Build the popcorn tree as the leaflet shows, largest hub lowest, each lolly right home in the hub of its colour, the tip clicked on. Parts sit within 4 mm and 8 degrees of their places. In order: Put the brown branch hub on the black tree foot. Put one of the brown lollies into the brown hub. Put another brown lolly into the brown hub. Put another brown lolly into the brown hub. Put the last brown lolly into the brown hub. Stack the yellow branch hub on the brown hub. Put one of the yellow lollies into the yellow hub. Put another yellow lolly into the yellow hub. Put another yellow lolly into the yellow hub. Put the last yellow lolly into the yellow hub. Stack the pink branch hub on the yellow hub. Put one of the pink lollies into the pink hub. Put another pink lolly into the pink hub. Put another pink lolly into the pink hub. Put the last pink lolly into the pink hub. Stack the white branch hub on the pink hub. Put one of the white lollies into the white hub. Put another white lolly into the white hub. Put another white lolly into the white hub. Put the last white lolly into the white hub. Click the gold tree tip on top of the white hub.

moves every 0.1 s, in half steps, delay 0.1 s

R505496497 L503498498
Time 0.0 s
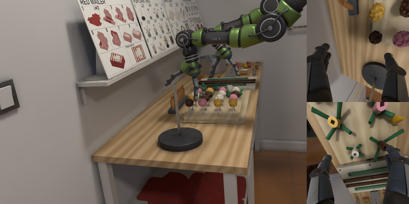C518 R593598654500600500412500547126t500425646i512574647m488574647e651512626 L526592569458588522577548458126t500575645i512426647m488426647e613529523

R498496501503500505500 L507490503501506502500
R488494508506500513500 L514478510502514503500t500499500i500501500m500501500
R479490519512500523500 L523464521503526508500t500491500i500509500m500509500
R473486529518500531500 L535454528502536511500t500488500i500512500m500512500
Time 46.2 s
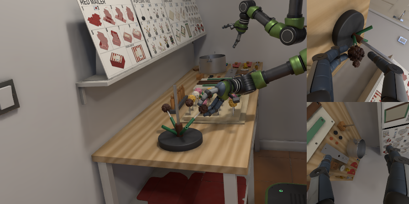C518 R622556741454552572473414544126t500425646i512574647m488574647e683554645 L544602530417547469473418449047t500532645i512469647m488468647e668552531

L524468534502502499500t500503501i500498500m500498500
L527448564504510495500
L520436587509518492500i500498500
L506426605512526490500
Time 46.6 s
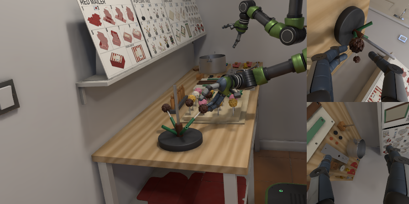C518 R622556741454552572473414544126t500425646i512574647m488574647e683554645 L546598535417548472471419449051t500535646i512467647m488467647e669551528

L495424618514532489500
L489430626514536489500
L485448631512536490500
L483494625505534485500
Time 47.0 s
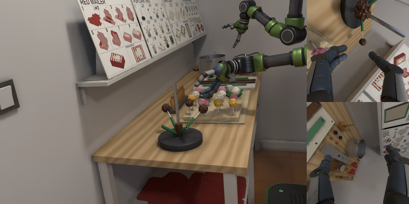C518 R622556741454552572473414544126t500425646i512574647m488574647e683554645 L546587554417554488458425449052t500535646i512466647m488466647e670550523

L484540615497528481500
L486574597490524478500
L488586577488520477500
L483580551491514482500
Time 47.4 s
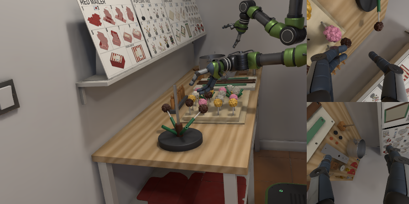C518 R622556741454552572473414544126t500425646i512574647m488574647e683554645 L543592571422562499444429457052t500535646i512466647m488466647e663552525

L480564527
L482544509
L488526500499502498500
L494512499
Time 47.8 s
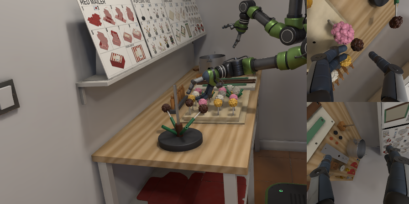C518 R622556741454552572473414544126t500425646i512574647m488574647e683554645 L540602576426567500438431462052t500535646i512466647m488466647e657553530

hold
L499500498
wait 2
L491510494
L482522490t500495500i500504500m500504500
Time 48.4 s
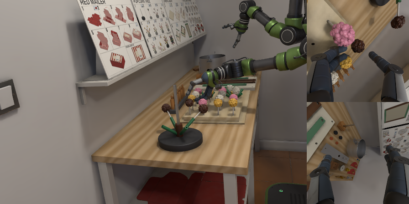C518 R622556741454552572473414544126t500425646i512574647m488574647e683554645 L540603576426567500438431462052t500535646i512466647m488466647e656553530

L472530487t500496499i500502500m500502500
L472532487t500497500i500503500m500503500
L479522490t500497500i500502500m500502500
Lt500494499i500505499m500505499
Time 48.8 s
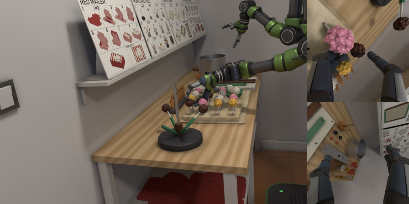C518 R622556741454552572473414544126t500425646i512574647m488574647e683554645 L536607575426567500438431463046t500532645i512468647m488469647e654554533

Lt500498500i500501500m500502500
Lt500497500i500503500m500504500
Lt500496500i500509500m500504500
Li500504500m500505500
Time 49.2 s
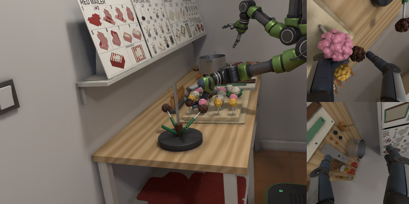C518 R622556741454552572473414544126t500425646i512574647m488574647e683554645 L535609574426567501438431463039t500528645i512471646m488472646e653554533

Lt500501500i500504500m500501500
Lt500498500i500501500m500501500
Lt500494498i500503499m500504499
Lt500490497i500505498m500506498
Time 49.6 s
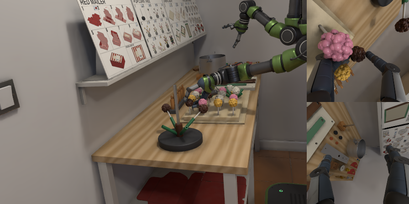C518 R622556741454552572473414544126t500425646i512574647m488574647e683554645 L535609574426567500438431462035t500527645i512475647m488474647e653554533

Li500506498
Lt500492498i500507498m500507498
hold
hold
L502484499t500490497i500508498m500508498
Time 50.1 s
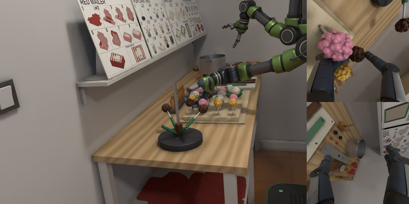C518 R622556741454552572473414544126t500425646i512574647m488574647e683554645 L535609574426567500438431462032t500524645i512476646m488475646e653554533

L502466499i500509498m500509498
L502450499
L502442499
L502444499
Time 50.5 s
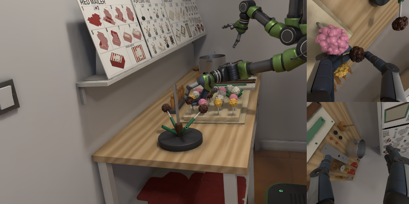C518 R622556741454552572473414544126t500425646i512574647m488574647e683554645 L535605574426567500438431462031t500524644i512476646m488475646e654554533

L502452499
L502466499
hold
hold
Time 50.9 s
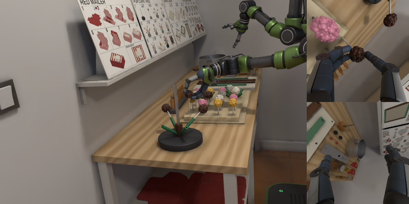C518 R622556741454552572473414544126t500425646i512574647m488574647e683554645 L535598574426567500438431462031t500524644i512476646m488476646e656554532

hold
hold
L496490479501498494500
L486480457504498488500
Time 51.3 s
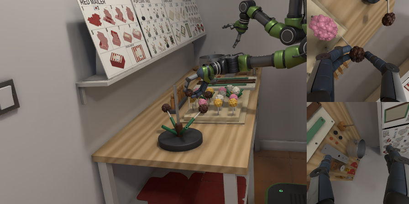C518 R622556741454552572473414544126t500425646i512574647m488574647e683554645 L535597574426567500438431462031t500524644i512476646m488476646e656554532

L477464427506494480500
L469454404509492473500
L456450388510490467500
L445450378511490462500
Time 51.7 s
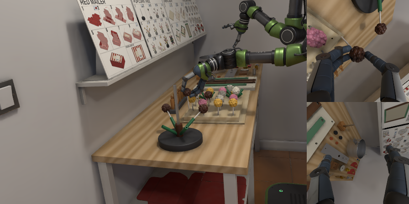C518 R622556741454552572473414544126t500425646i512574647m488574647e683554645 L531592564434575500432440458031t500524644i512476646m488476646e657553532

L431456378512490459500
L419464378512490459500
L411474384512490456500
L403484386512490456500
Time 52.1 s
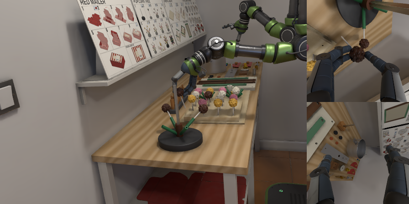C518 R622556741454552572473414544126t500425646i512574647m488574647e683554645 L521587545451587502424458450031t500524644i512476646m488476646e649554537

L398492390512488456500
L395500392512488456500
L391508394511488457500
L391514397511488457500
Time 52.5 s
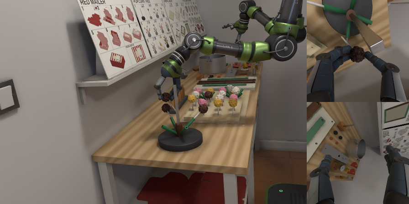C518 R622556741454552572473414544126t500425646i512574647m488574647e683554645 L505587529472596506420480444031t500524644i512476646m488476646e624551538

L394518399511488457500
L400520400512488459500
L415520409509490463500
L430518421510490467500
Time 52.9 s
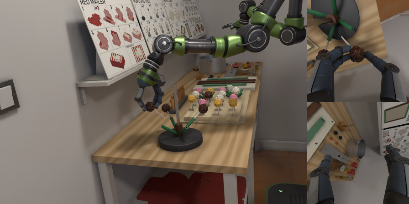C518 R622556741454552572473414544126t500425646i512574647m488574647e683554645 L489590514494599511421502438031t500524644i512476646m488476646e596538531

L458520442505492475500
L487524465504494483500
L509526485
L517520496
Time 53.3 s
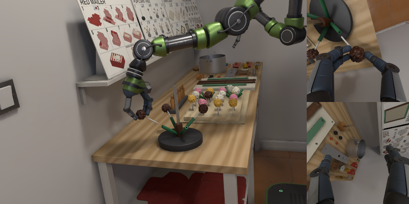C518 R622555740454552572473414544126t500425646i512574647m488574647e684554645 L482594505507599515425515435031t500524644i512476646m488476646e576520524

L516512502500500500500
hold
hold
hold
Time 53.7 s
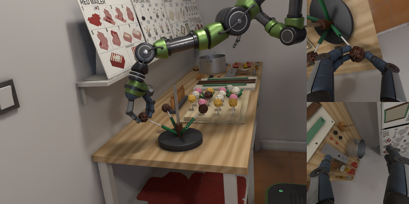C518 R622556741454552572473414544126t500425646i512574647m488574647e684554645 L484596505508599515425515435031t500524644i512476646m488476646e576520524

hold
hold
hold
L504496502
hold
L504496502
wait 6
L509496499
L513496499
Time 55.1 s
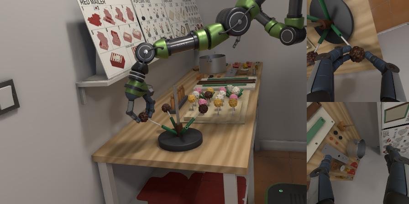C518 R622556741454552572473414544126t500425646i512574647m488574647e684554645 L484596505507599515425515435031t500524644i512476646m488476646e577521524

L514496500
L513500501
L508502502
L507504503
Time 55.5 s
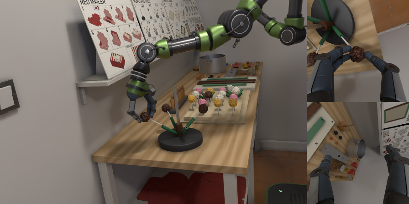C518 R622556741454552572473414544126t500425646i512574647m488574647e684554645 L486596505507599515425515435031t500524644i512476646m488476646e579523524

L505504504
L505504504
L505504504
L508502505
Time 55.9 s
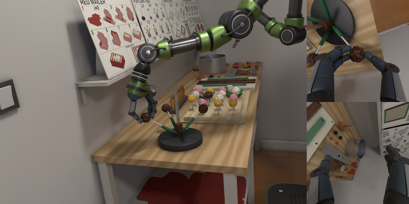C518 R622556741454552572473414544126t500425646i512574647m488574647e684554645 L486597505507599515425515435031t500524644i512476646m488476646e579523524

hold
L508500502
hold
hold
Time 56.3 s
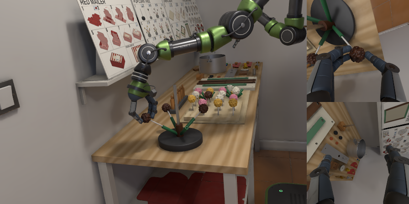C518 R622555741454552572473414544126t500425646i512574647m488574647e684554645 L486597506507599515425515435031t500524644i512477646m488476646e580524525

hold
L500494500
L496490498
L493488497
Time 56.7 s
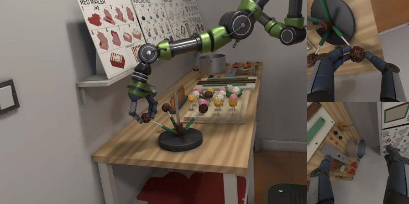C518 R622556741454552572473414544126t500425646i512574647m488574647e684554645 L486597506507599515425515435031t500524644i512477646m488476646e580524525

L492488495
hold
L499494498
hold
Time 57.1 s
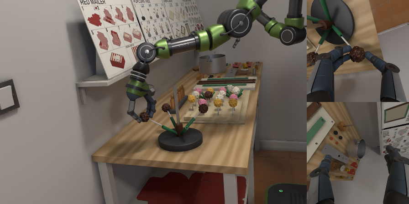C518 R622556741454552572473414544126t500425646i512574647m488574647e684554645 L485596505507599515425515435031t500524644i512477646m488476646e578522524

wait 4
L504500500
L505502497502500499500
L508504497
L507504500
L507504503t500491498
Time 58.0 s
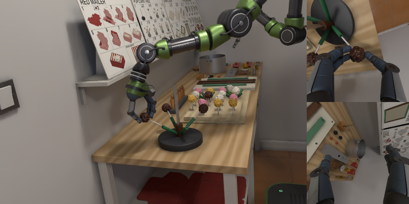C518 R622556741454552572473414544126t500425646i512574647m488574647e684554645 L485597505508599515425516436031t500524644i512477646m488476646e578522524

L507504503
L505504504
L505504504
L507504503
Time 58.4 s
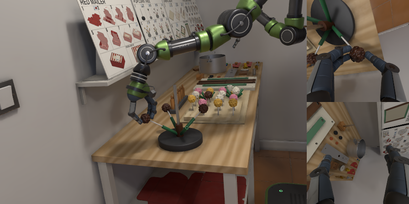C518 R622556741454552572473414544126t500425646i512574647m488574647e684554645 L486598505508598516425516436031t500524645i512477646m488476646e578522524

L507502503
hold
L506498501
hold
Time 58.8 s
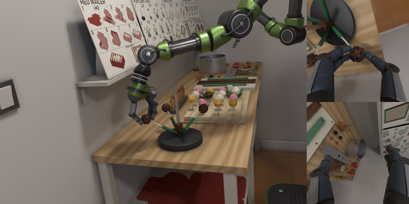C518 R622556741454552572473414544126t500425646i512574647m488574647e684554645 L486598505508598515425516436031t500524645i512477646m488476646e579523524

hold
hold
L511504502
L519510507
L527516509
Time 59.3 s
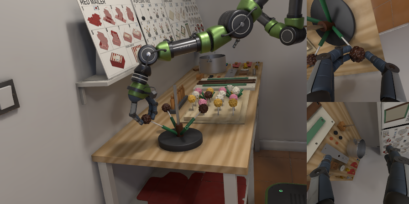C518 R622556741454552572473414544126t500425646i512574647m488574647e684554645 L487599505508598515425516436031t500524645i512477646m488476646e579523524

L528518510500498500500
L525516510
L522514508
L515508505
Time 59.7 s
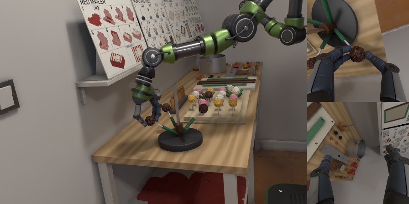C518 R622555741454552572473414544126t500425646i512574647m488574647e684554645 L490601507508598516426516435031t500524645i512477646m488476646e583527525

hold
hold
hold
hold
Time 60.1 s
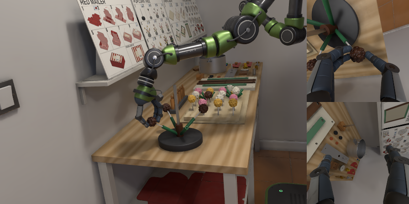C518 R622556741454552572473414544126t500425646i512574647m488574647e684554645 L491602507508598515426516435031t500525645i512478646m488477646e584529526

L506500501t500492498i500505498m500505498
L503498501t500497500i500502500m500502500
Lt500501500i500499500m500499500
Lt500502500i500498500m500498500
Lt500503500i500496500m500496500
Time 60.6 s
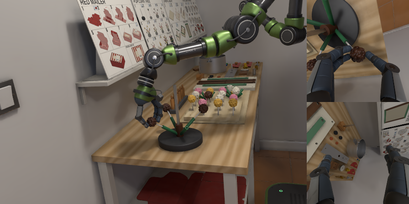C518 R622556741454552572473414544126t500425646i512574647m488574647e684554645 L491602507508598516426516435033t500527645i512477646m488476646e584529525

Lt500503500i500495500m500495500
Lt500505500i500493500m500494500
hold
hold
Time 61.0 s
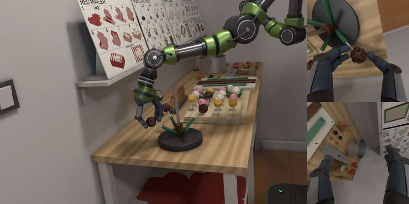C518 R622556741454552572473414544126t500425646i512574647m488574647e684554645 L492602507508598516426516435043t500531645i512471646m488470646e584529525

hold
L502474499
L504450502t500503500i500497500m500497500
L521430525501502502500
L543426556503504501500t500502500
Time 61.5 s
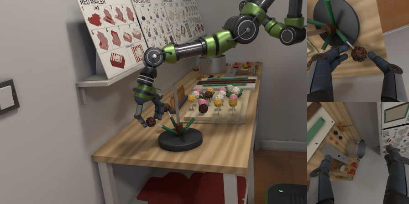C518 R622556741454552572473414544126t500425646i512574647m488574647e684554645 L491600507508598516426516435048t500533645i512468646m488468646e584529526

L567434585506506501500
L582446604506506501500
L591458615507506500500i500500501m500500501
L594468620507506500500
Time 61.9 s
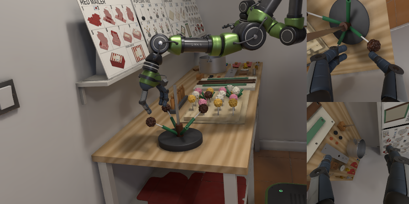C518 R622555741454552573473414544126t500425646i512574647m488574647e684554645 L499590517507598517424516437052t500535645i512466646m488466646e594537530

L594478623507506500500
L595486622509506499500
L596494623510506501500
L596500623510506501500
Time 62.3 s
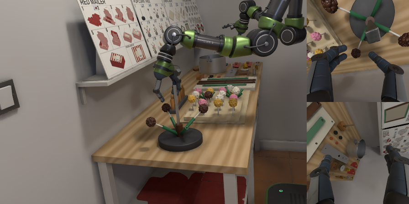C518 R622556741454552573473414544126t500425646i512574647m488574647e684554645 L512586535507598520422518440052t500535645i512466647m488466647e607545537

L596506623508506502500
L595512622507506500500
L594518620507508500500
L594522620509508499500
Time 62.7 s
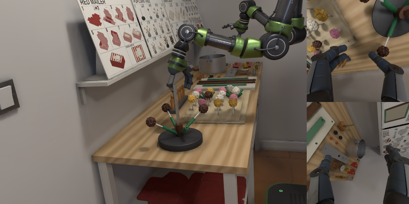C518 R622556741454552572473414544126t500425646i512574647m488574647e683554645 L527586554506597524420519443052t500535645i512466647m488466647e620550541

L591526620510506501500
L593528618508506502500
L592532617508506502500
L591532615508506502500
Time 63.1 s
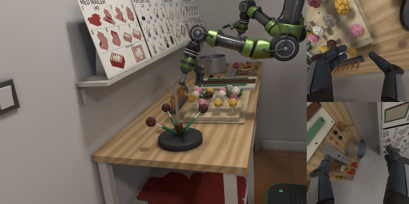C518 R622556741454552572473414544126t500425646i512574647m488574647e683554645 L540590573507596527418521446052t500535645i512466647m488466647e631553542

L584534608507506500500
L576532596507506500500
L559536574
L541540549
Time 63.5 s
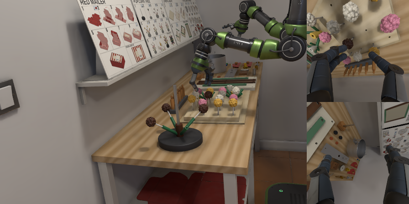C518 R622556741454552572473414544126t500425646i512574647m488574647e683554645 L553595590507595530416522450052t500535645i512466647m488466647e639554542

L525534527
L513524513
hold
L503506501
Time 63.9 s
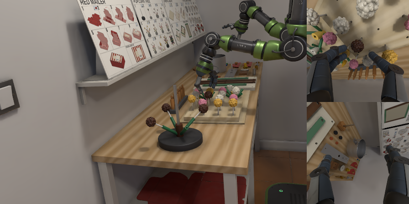C518 R622556741454552572473414544126t500425646i512574647m488574647e683554645 L558601596507595531416523451052t500535645i512466647m488466647e641554541

hold
hold
hold
hold
hold
